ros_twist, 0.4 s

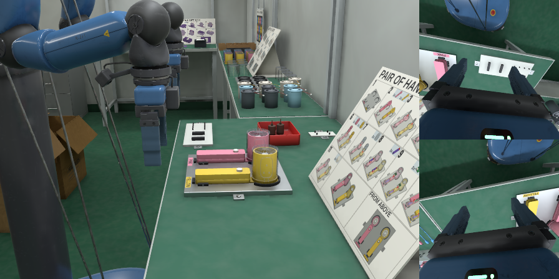R 309 -304 952, 0 0 -100, -7 100 0, 94. L 271 161 953, 0 0 -100, -8 100 0, 94. Base. Camera 462 -999 1201, -7 95 -31, 100 7 -2

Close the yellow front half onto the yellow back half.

right_twist: {linear: {x: -0.002, y: -0.004, z: 0.001}, angular: {x: 0.00, y: 0.00, z: 0.00}}
right_gripper: {position: 0.094}
left_twist: {linear: {x: 0.000, y: 0.000, z: 0.000}, angular: {x: 0.00, y: 0.00, z: 0.00}}
left_gripper: {position: 0.094}
cmd_vel: {linear: {x: 0.000, y: 0.000}, angular: {z: 0.000}}
